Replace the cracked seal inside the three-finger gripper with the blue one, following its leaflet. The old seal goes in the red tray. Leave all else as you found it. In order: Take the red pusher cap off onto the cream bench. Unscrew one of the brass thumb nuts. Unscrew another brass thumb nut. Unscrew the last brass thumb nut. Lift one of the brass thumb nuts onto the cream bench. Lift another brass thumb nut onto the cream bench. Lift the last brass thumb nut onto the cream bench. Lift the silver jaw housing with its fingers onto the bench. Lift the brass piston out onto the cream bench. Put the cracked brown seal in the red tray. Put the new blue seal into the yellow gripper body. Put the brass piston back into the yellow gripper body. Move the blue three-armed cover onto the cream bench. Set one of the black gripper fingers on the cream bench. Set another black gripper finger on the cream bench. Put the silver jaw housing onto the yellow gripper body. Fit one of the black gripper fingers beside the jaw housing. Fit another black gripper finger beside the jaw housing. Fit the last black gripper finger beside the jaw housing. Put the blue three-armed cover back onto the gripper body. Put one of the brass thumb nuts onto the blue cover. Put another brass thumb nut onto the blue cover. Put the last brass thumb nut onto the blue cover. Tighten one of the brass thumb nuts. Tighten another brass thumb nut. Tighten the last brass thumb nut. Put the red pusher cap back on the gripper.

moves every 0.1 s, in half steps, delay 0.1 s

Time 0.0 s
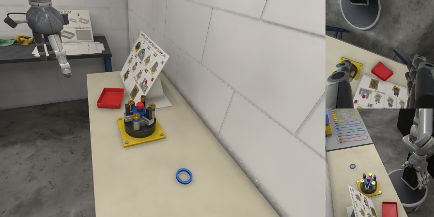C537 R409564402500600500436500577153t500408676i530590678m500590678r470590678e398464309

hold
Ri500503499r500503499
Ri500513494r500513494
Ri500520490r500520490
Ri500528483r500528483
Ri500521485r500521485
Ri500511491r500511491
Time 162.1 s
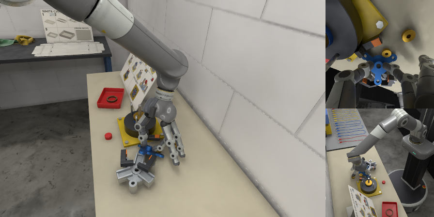C537 R496616355482593468588501452023t500472676i530606671m500518677r470607671e437498337

Ri500493504r500496502
Rr500502499
Ri500496502r500502498
Ri500497501r500499500
hold
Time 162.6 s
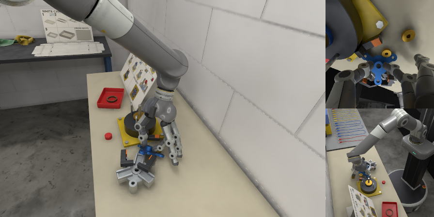C537 R496616355482593468588501452023t500472676i530598675m500518677r470604672e437498337

Ri500497501r500495503
Ri500497501r500495503
hold
hold
Rt500505499m500495499r500500499
Rt500499500i500501500m500499500r500502499
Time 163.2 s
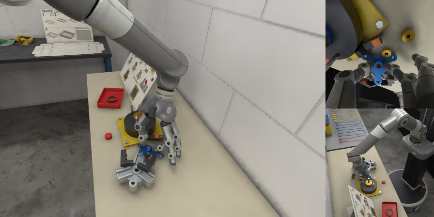C537 R496616355482593468588501452022t500472676i530595676m500517677r470599675e437498337

Rt500498500m500502500r500502499
R502500501t500496500m500503500
Rt500495500m500505500
R500500500t500497500i500508496m500507500r500507496
Rt500499500i500517490m500507501r500514491
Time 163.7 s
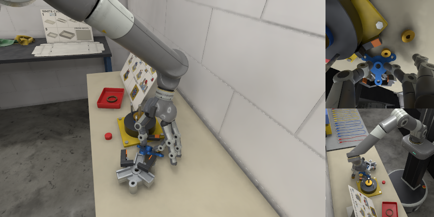C537 R497616356482593468588501452031t500468676i530598675m500522677r470602673e437498337

Rt500501500i500520487r500518488
R504492505t500499500i500516489m500506501
R511478512i500513491m500506501r500510492
R520464513t500493500i500508494m500510500r500506495
R528454504t500486500i500505496m500514500r500504496
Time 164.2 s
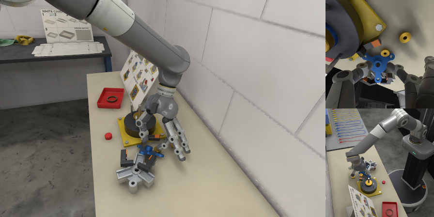C537 R499612358482593468588500452042t500466676i530622659m500532678r470622659e437498337

R530456498t500494500m500506500
R524464496t500489500i500501499m500510500r500503497
R515478498t500488500m500511500r500503497
hold
R501500498
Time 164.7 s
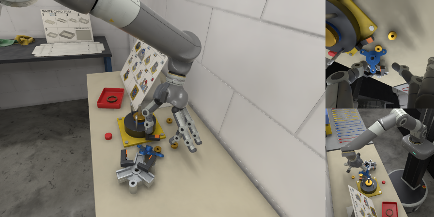C537 R504603357482593468588501452075t500450676i530624657m500548678r470621661e439498335

Rr500503497
hold
Rt500497500m500503500r500503497
Rt500488503m500512503r500503497
Rt500477504m500526503r500503497
Rt500468501m500533500r500506494
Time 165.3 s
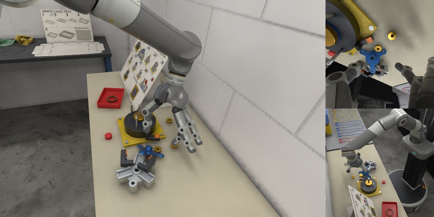C537 R504604357482593468588501452103t500437679i530624657m500563681r470618663e439498335

Rt500471497m500527497
hold
Rt500490497
hold
Rt500498499
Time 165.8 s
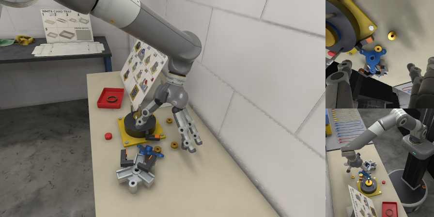C537 R504604357482593468588501452153t500408676i530624657m500590678r470619662e439498335

Rt500508500m500492500
Rt500512500m500488500
Rt500511499m500489499
Rt500509499m500490499
Rt500507500m500489500
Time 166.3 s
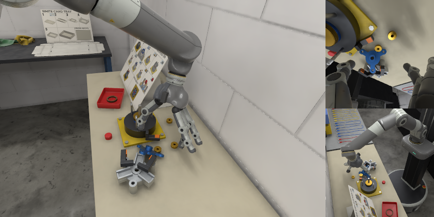C537 R504604357482593468588501452132t500421676i530624657m500575678r470619662e439498335

Rt500507500m500488500
Rt500507500m500488500
Rt500507499m500488500
Rt500507499m500488500
Rt500508500m500488500
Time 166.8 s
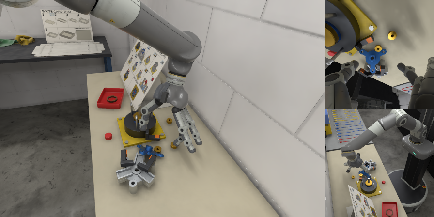C537 R504604357482593468588501452103t500431676i530624657m500557678r470619662e439498335

Rt500509500m500488498
Rt500510500m500488492
Rt500510500m500488487
Rt500510500m500488485
Rt500509500m500489490
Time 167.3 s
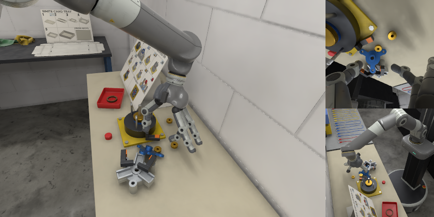C537 R504604357482593468588501452070t500444676i530624657m500536665r470619662e439498335

Rt500510497m500497495
Rt500512490m500498498
Rt500512486m500498499
Rt500512485m500498500
Rt500509494
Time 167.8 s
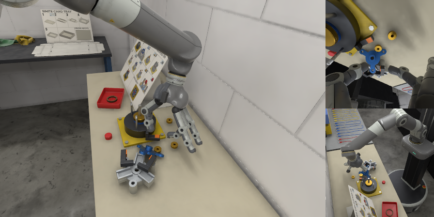C537 R504604357482593468588501452045t500462663i530624657m500530660r470619662e439498335

Rt500500502i500497503m500494498r500504497
Rt500497502i500500499m500499500r500506495
Rt500500497
Rt500503496
Rt500504497
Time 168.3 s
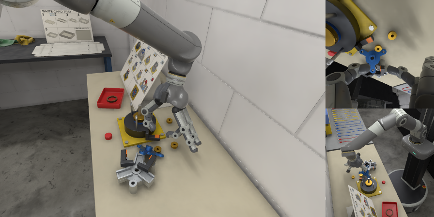C537 R504604357482593468588501452041t500465659i530620661m500529660r470624657e439498335

Rm500501500
Rt500503499m500499500
Ri500505496m500501500
R494508498496498500500t500501500
R483524496490496501500
R475538494486496503500i500504497
R472544492483494504500
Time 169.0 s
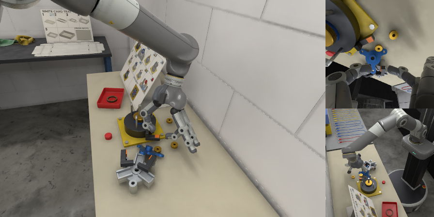C537 R502607356482591463589499454039t500468658i530623659m500530660r470624657e438501339

R473546494483496504500t500501500m500499500
R476546497484498506500i500501499
R482540495487498506500
R489528491493500503500
R494514491
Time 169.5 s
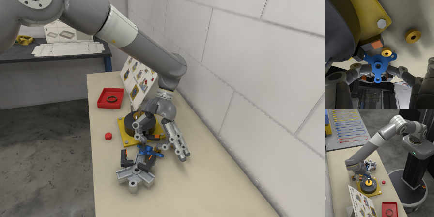C537 R496619354479584450590496457037t500469658i530625657m500529660r470624657e439509345

hold
R500500500
hold
Rt500505500m500495500
hold
Rm500495500
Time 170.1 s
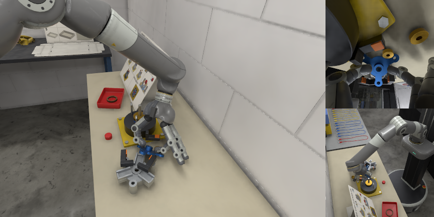C537 R495620354479584450590497456033t500471658i530625657m500527660r470624657e439509345

Rt500503500m500495500
Rt500503500m500495500
Rm500495500
Rt500504499m500495500
Rt500500499i500499501m500498499
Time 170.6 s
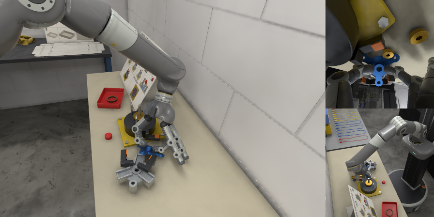C537 R495620354479584450590497456022t500475658i530625657m500520660r470624657e439509345

Rt500503497i500494505m500493496r500497502
Rt500506496i500493506m500489494r500493506
Rt500507496i500492506m500488494r500493506
Rt500509497i500492506m500488495r500492506
Ri500492506m500488495r500492506
Ri500492505r500492506
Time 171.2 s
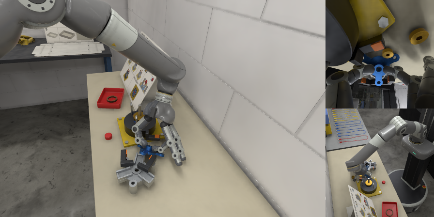C537 R495620354479584450590497456019t500476657i530615665m500518659r470615665e439509345

Ri500492505m500487494r500492505
Ri500492505r500492505
Ri500492505r500495503
R500494500i500492505r500494503
R501486498i500493504
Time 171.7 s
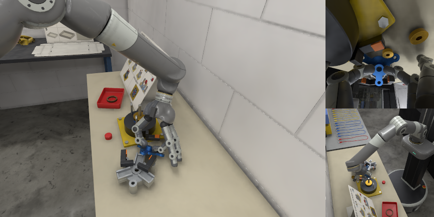C537 R495620354479584450590497456019t500476658i530602673m500518659r470605672e439509345

R504476498
R508464498r500496502
R519460496507500497500r500496502
R535466489514500492500
R547476485521500490500
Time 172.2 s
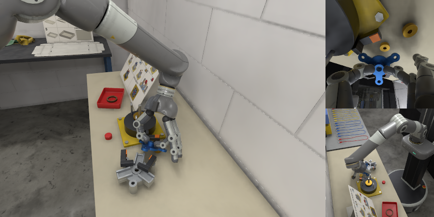C537 R499612353481586453590497456019t500476658i530597676m500518659r470598675e438503341

R555484485525500487500i500499500r500498501
R558492487526500488500
R558504487527500487500
R557512489529500485500i500499500r500499500
R554516489529500485500
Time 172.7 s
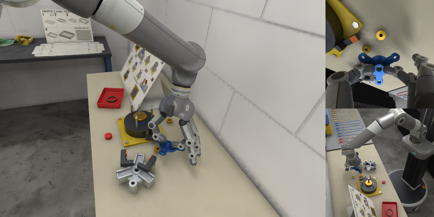C537 R514611350491596475589497455019t500476658i530596676m500518659r470596676e442496329

R554518489529500485500
R554520489529500485500
R555520488529500485500
R554520489529500485500
R546524491525500487500
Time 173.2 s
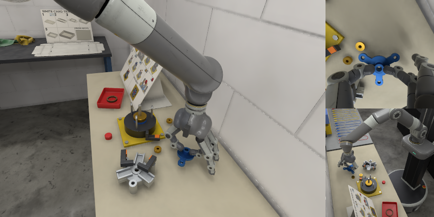C537 R530616347504600501589497455019t500476658i530595676m500518659r470595676e449495318

R530530493517500492500
R517526496510500495500
R504514500
hold
hold
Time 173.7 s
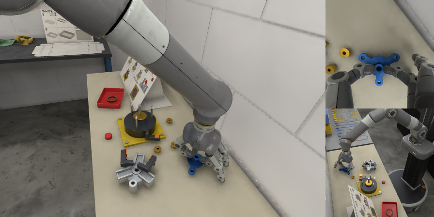C537 R536622346509599512589497454019t500476658i530595676m500518659r470595676e453497313

R500498500
R500502500
R500508500498500499500
R499512502497502498500
R499510502
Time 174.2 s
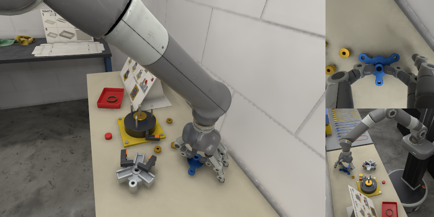C537 R536623346510599511589496454019t500476658i530595676m500518659r470595676e453497314

R499508502t500504498m500493497
Rt500501500m500499500
Rt500498500m500501500
Rt500497500m500502500
Rt500496499m500503499
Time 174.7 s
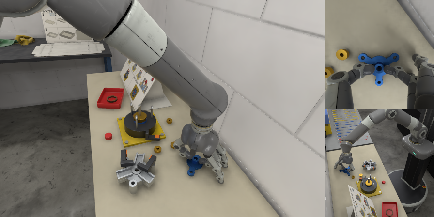C537 R536624347511599510588495454022t500475658i530595676m500520660r470595676e453498315

R499500497499500502500t500493500i500509496m500509500r500506497
Rt500495500i500517491r500515492
Rt500497500i500517490r500520488
Ri500516489r500517489
Ri500514490r500514489
